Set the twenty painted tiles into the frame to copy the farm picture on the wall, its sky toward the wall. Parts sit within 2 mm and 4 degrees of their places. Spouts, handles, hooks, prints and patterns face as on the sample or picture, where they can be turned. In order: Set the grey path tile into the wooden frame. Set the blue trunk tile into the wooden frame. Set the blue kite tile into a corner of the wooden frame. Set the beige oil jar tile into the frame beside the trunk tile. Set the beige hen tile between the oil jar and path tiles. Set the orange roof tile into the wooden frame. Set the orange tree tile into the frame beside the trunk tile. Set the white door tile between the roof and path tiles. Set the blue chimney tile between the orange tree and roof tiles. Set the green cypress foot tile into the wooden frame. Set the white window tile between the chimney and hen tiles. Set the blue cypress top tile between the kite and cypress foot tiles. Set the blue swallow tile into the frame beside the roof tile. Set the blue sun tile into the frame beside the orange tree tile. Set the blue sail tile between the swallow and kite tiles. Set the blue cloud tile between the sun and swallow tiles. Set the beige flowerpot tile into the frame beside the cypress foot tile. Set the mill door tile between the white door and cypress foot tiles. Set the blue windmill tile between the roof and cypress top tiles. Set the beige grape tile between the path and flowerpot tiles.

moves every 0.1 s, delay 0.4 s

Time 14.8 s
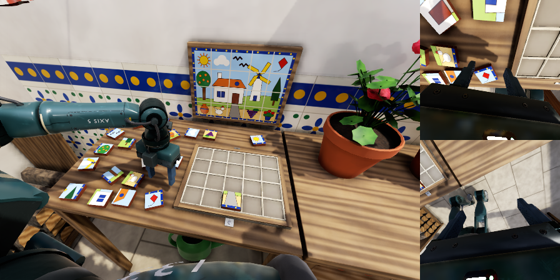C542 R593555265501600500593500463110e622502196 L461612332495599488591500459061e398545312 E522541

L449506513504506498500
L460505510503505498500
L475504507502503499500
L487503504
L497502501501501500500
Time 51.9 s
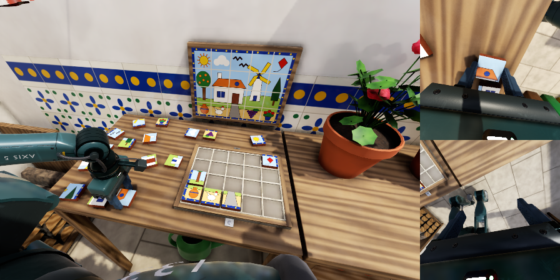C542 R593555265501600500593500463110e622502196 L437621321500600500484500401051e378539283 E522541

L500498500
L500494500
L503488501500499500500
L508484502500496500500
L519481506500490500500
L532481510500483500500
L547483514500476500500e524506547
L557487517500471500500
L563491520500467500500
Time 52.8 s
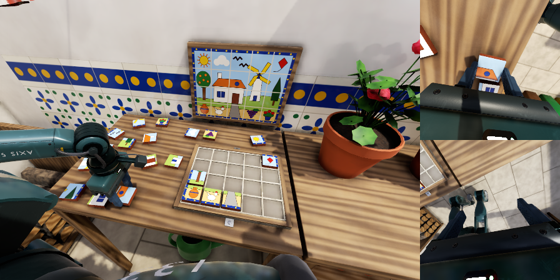C542 R593555265501600500593500463110e622502196 L439617322500600500487500401051e378539283 E522541

L566496519500466500500
L567499519500465499500
L566500519501465499500e559506541
L566502519501465499500e562503535
L565503519501466500500e563505528
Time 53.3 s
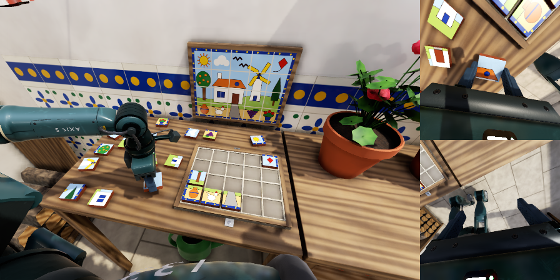C542 R593555265501600500593499463110e622502196 L463609329500600500530500404051e392542306 E522541

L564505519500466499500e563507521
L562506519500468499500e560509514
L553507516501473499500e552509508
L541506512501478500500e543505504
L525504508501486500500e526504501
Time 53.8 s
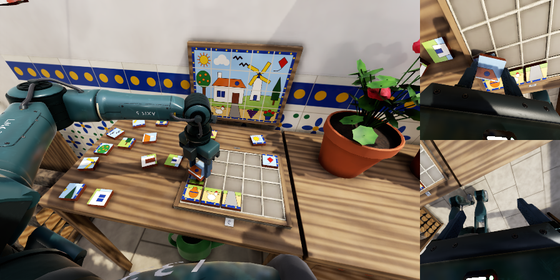C542 R593555265501600500593500463110e622501196 L497609339499600500580500439051e423545327 E522541

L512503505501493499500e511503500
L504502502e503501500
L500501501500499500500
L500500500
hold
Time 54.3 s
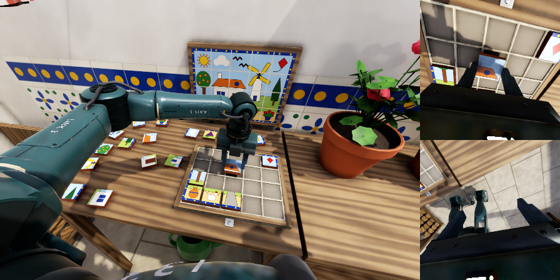C542 R593555265501600500593499463110e622502196 L521612346499600500598501479044e448549331 E522541

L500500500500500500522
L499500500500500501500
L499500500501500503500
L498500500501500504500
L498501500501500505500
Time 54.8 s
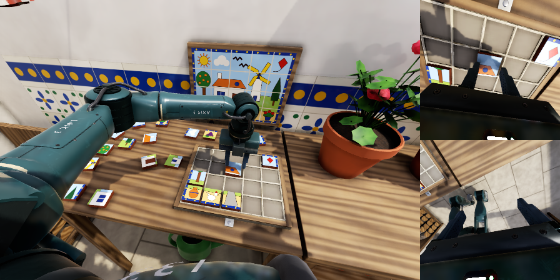C542 R593555265501600500593500463110e622502196 L522613346500600500598500482043e449549331 E522541

L497503500501499505500
L498504500501499505500
L499506500
L500507500
L499508500
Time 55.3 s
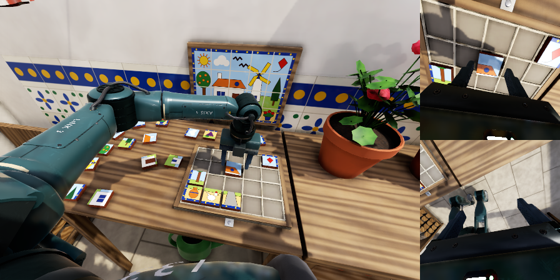C542 R593555265501600500593500463110e622502196 L522613346495600501598505482065e451548331 E522541

L500506500
L500504500
hold
hold
L500500500500500500479
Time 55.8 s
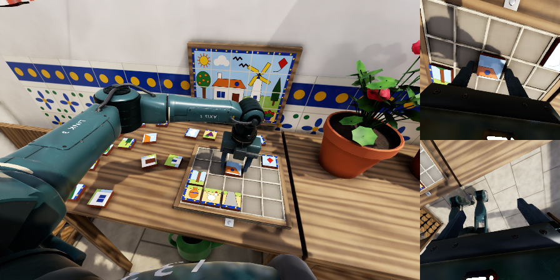C542 R593555265501600500593500463110e622502196 L521616346490599502598510483065e453549331 E522541

hold
L500501500
hold
hold
hold
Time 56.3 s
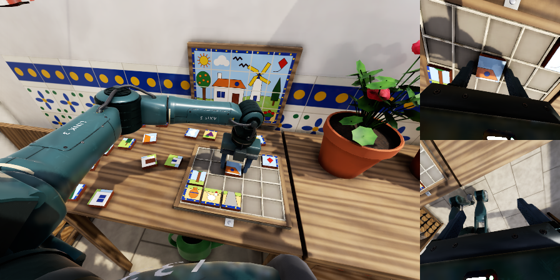C542 R593555265501600500593500463110e622502196 L521617346490600502598510483063e453550331 E522541

L500499500500500500492
L500498500
L501496499500501498500
L502495499499501496500
L502494499499501494500
L503495499499501493500
L502497499499501495500
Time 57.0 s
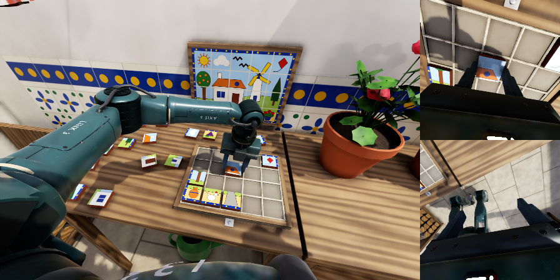C542 R593555265501600500593500463110e622502196 L521617346490600502598510482051e453550331 E522541

hold
L501499500500500499500
hold
hold
hold
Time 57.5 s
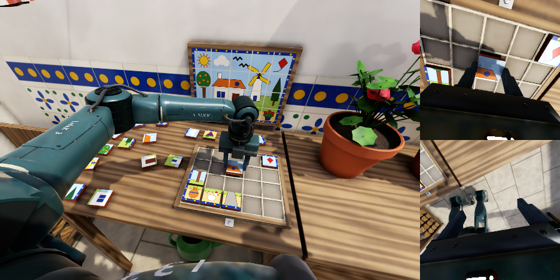C542 R593555265501600500593500463110e622502196 L522614346500600500598501481051e449550331 E522541

L500502501
L500504501
L500506501
L501506501
L501505500
L500504500
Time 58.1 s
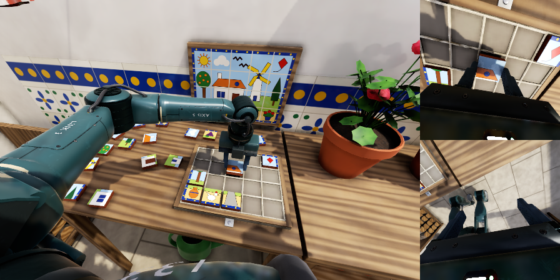C542 R593555265501600500593500463110e622502196 L522615346500600500598500481051e449550331 E522541

L500502500500499500500
L500501500500499500510
hold
hold
hold
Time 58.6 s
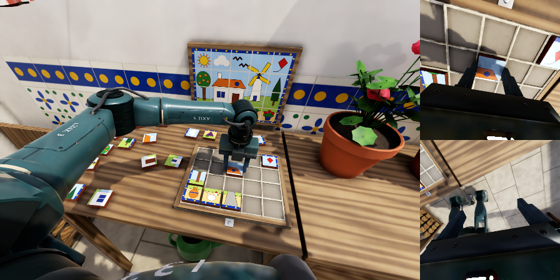C542 R593555265501600500593500463110e622502196 L522618346500600500598500481051e449551331 E522541

hold
L500499500
L500497500
L497494501
L493492501
L481490504
L468490507
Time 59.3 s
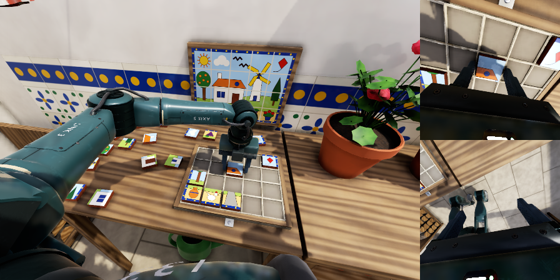C542 R593555265501600500593500463110e622502196 L523618346500600500598500481061e449551331 E522541

L454491510
L444493512
L437496513
L435498514499499501500
L435500514
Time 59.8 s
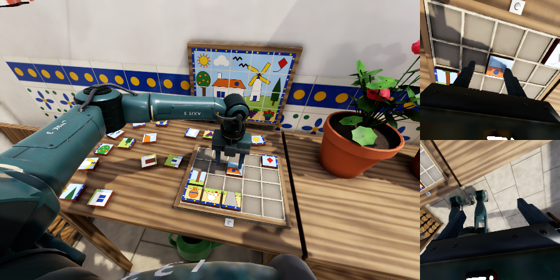C542 R593555265501600500593500463110e622502196 L515613348500600501598500482061e442549331 E522541

L436500514
L436500513
L436500513500499500500e462493475
L435500513e466491475
L435500514
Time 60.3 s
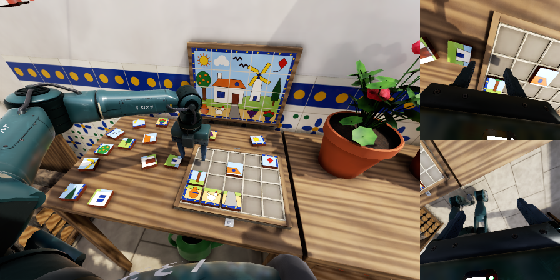C542 R593555265501600500593500463110e622502196 L484611355500600500598500482061e416547324 E522541

L436500514
L436500514
L436502514
L436504513500499501500
L436505513
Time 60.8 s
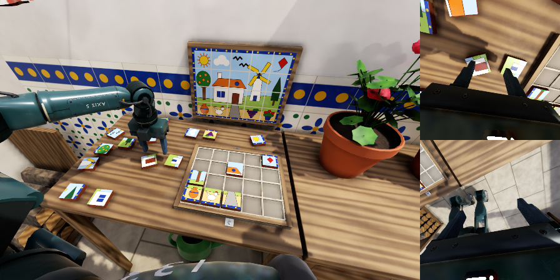C542 R593555265501600500593500463110e622502196 L450611362500600500599500483061e396543311 E522541

L439505513
L449506511
L460506508
L476505505
L487503503500499500500
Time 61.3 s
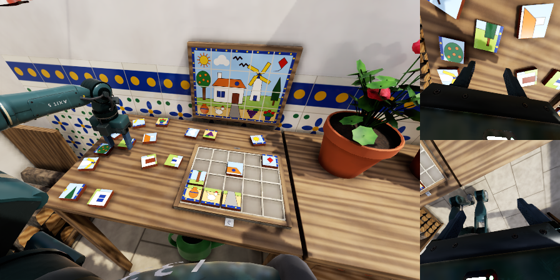C542 R593555265501600500593500463110e622502196 L417612369500600500599500484061e388542301 E522541

hold
hold
hold
L500500500
hold
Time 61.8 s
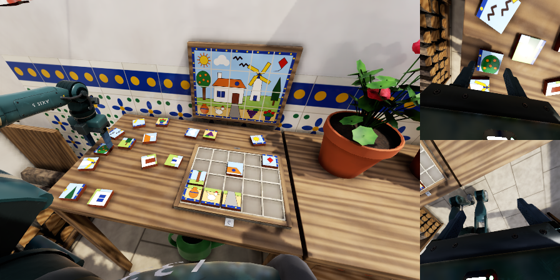C542 R593555265501600500593500463110e622502196 L399615373500600500599500485061e387543300 E522541

L500503501
L500506502
L500509502
L500511502
L501511501
L501508501
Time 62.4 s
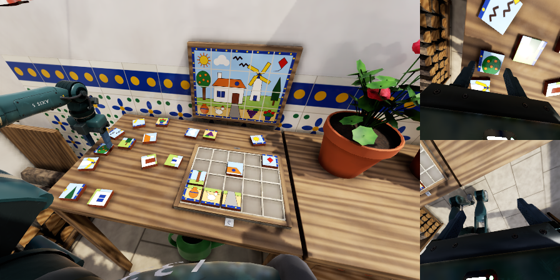C542 R593555265501600500593500463110e622502196 L399615373500600500599500485061e388543301 E522541

L500504500
hold
hold
L500500500500500500483
hold
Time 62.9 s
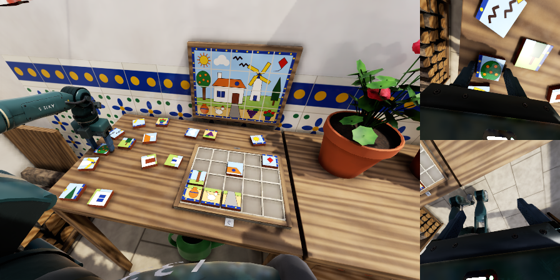C542 R593555265501600500593500463110e622502196 L399620374500600500599500485061e389545302 E522541

L500501500
hold
hold
L500501500500500500492
hold
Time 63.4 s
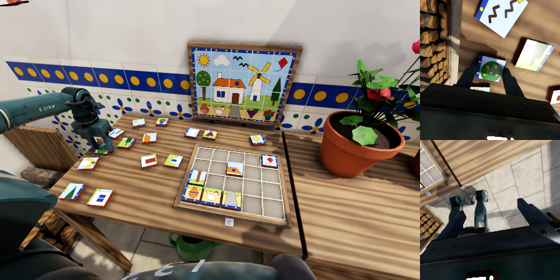C542 R593555265501600500593500463110e622502196 L399620374500600500599500485052e389545302 E522541

hold
L500498500
L500494500
L502488500
L507483499
L519480496
L532480493500501500500e497492497
L545482490e500493500
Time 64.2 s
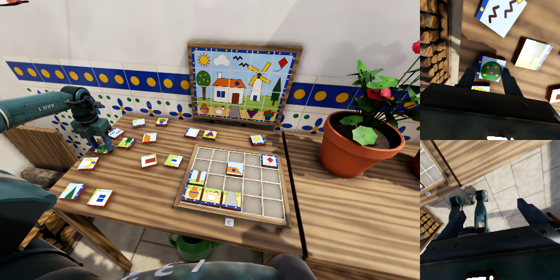C542 R593555265501600500593500463110e622502196 L399619374500600500599500485051e389545302 E522541

L555486487500501500500e503495505
L561492486
L563496486
L564499485500501499500
L563500485
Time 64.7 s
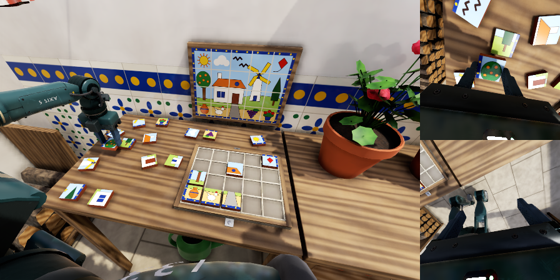C542 R593555265501600500593499463110e622502196 L414610370500600500599500484051e388542301 E522541

L563500485
L563501486500501500500
L563503486
L563504485e535504526
L562505485500501499500e538503525
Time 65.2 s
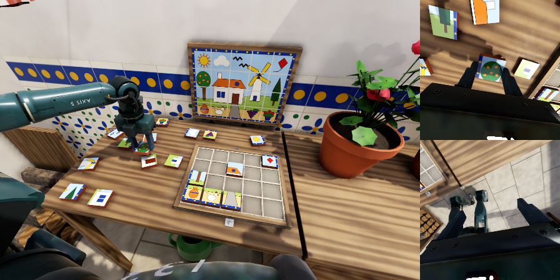C542 R593556265501600500593499463110e622502196 L447608363500600501599500483051e393543308 E522541

L559506486e540503523
L550506489e536505518
L539505491500501500500
L524504494
L512503497
